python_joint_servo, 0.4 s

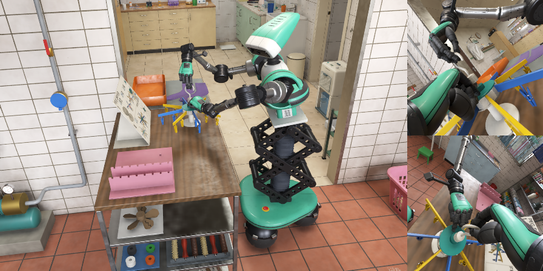R joints 81 17 -35 84 83 -99 -32, 532 -18 230, 3 6 -100, 4 100 6, 0, tips 16 44 124, 24 52 125, 6 50 125, -10 43 56, -22 42 51. L joints -55 130 42 123 119 29 -26, 512 11 113, 44 -57 -69, -42 55 -72, 0, tips 21 -44 80, 17 -50 125, 6 -44 74, -10 -40 66, -22 -39 60. Torso joints 191. Base. Camera 426 1740 907, 2 -87 -49, -100 0 -4
right.servo_j([1.407, 0.298, -0.602, 1.472, 1.447, -1.736, -0.565])
right.gripper.move(0.000)
right.move_thumb(0.016, 0.044, 0.124)
right.move_index(0.024, 0.052, 0.125)
right.move_middle(0.006, 0.050, 0.125)
right.move_ring(-0.010, 0.043, 0.056)
right.move_little(-0.022, 0.042, 0.051)
left.servo_j([-0.955, 2.271, 0.736, 2.145, 2.082, 0.506, -0.458])
left.gripper.move(0.000)
left.move_thumb(0.021, -0.044, 0.080)
left.move_index(0.017, -0.050, 0.125)
left.move_middle(0.006, -0.044, 0.074)
left.move_ring(-0.010, -0.040, 0.066)
left.move_little(-0.022, -0.039, 0.060)
torso.move(0.191)
base.move(0.000, 0.000, 0.000)

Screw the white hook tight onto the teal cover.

right.servo_j([1.391, 0.303, -0.605, 1.478, 1.442, -1.727, -0.574])
right.move_thumb(0.016, 0.053, 0.120)
right.move_index(0.023, 0.048, 0.123)
right.move_middle(0.005, 0.045, 0.122)
right.move_ring(-0.011, 0.043, 0.056)
right.move_little(-0.021, 0.042, 0.051)
left.servo_j([-0.964, 2.276, 0.733, 2.139, 2.080, 0.502, -0.456])
left.move_index(0.019, -0.037, 0.120)
left.move_middle(0.006, -0.043, 0.074)
